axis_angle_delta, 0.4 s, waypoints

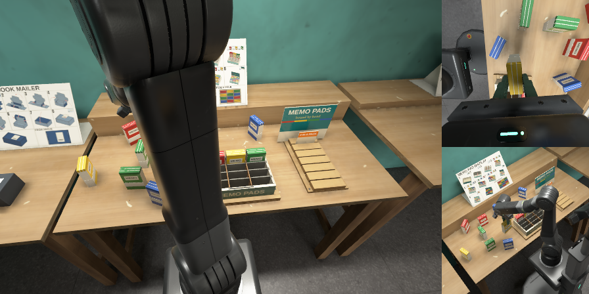R 411 113 236, 3 1 -100, 99 16 4, 30. Base. Head -6 44. Camera -88 -8 698, 71 -8 -70, -11 -99 0

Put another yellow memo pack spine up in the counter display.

position: 1.4 -16.1 0.1; rotation: -0.04 -0.08 -1.00 9.2; gripper: 2.4
base: 0.0 0.0 0.0
head: 0.1 0.0
